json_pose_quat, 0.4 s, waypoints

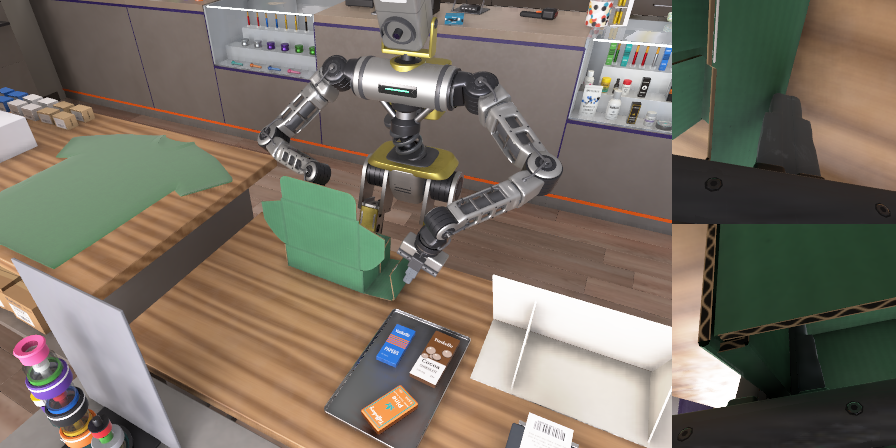R 455 -142 35, 53 -2 -85, 3 100 0, 9. L 466 195 44, -1 -34 -94, 3 94 -34, 0. Base. Camera 1355 516 892, -70 -42 -58, -48 87 -4
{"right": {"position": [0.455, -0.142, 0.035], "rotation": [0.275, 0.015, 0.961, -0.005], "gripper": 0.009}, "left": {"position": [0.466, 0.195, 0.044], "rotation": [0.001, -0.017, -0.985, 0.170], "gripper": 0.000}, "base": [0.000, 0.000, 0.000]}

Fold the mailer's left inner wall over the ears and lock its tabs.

{"right": {"position": [0.455, -0.141, 0.029], "rotation": [0.274, 0.014, 0.962, -0.005], "gripper": 0.006}, "left": {"position": [0.464, 0.167, 0.092], "rotation": [0.000, -0.016, -0.970, 0.243], "gripper": 0.044}}
